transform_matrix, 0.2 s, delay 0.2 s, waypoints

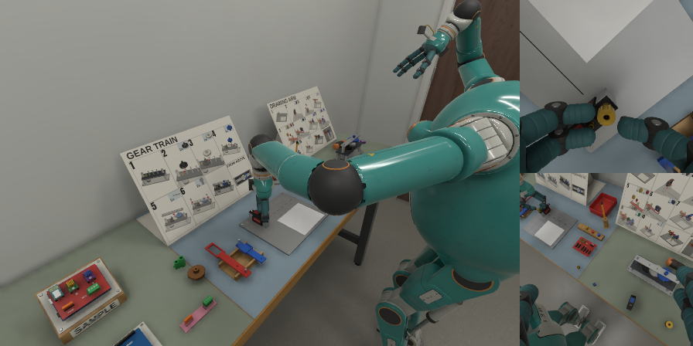R 286 -199 407, 45 44 -78, 61 -79 -9, 126, tips 0 -75 146, 12 74 147, -12 74 147. L 450 407 53, -1 -1 -100, -71 70 0, 18, tips 0 18 130, 12 -17 131, -12 -16 131. Base. Camera 31 897 589, 57 -64 -51, -76 -65 -2
right matrix: 0.654 0.608 0.450 0.286 0.430 -0.789 0.439 -0.199 0.622 -0.093 -0.778 0.407; gripper: 0.126; thumb: 0.000 -0.075 0.146; index: 0.012 0.074 0.147; middle: -0.012 0.074 0.147
left matrix: -0.703 -0.711 -0.010 0.450 -0.711 0.703 -0.007 0.407 0.012 0.002 -1.000 0.053; gripper: 0.018; thumb: 0.000 0.018 0.130; index: 0.012 -0.017 0.131; middle: -0.012 -0.016 0.131
base: 0.000 0.000 0.000

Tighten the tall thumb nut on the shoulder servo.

right matrix: 0.655 0.608 0.448 0.286 0.430 -0.788 0.440 -0.198 0.621 -0.096 -0.778 0.407
left matrix: -0.697 -0.717 -0.012 0.450 -0.717 0.697 -0.007 0.407 0.014 0.004 -1.000 0.053; gripper: 0.007; thumb: 0.000 0.012 0.130; index: 0.012 -0.011 0.131; middle: -0.012 -0.010 0.131
base: -0.001 0.000 0.000
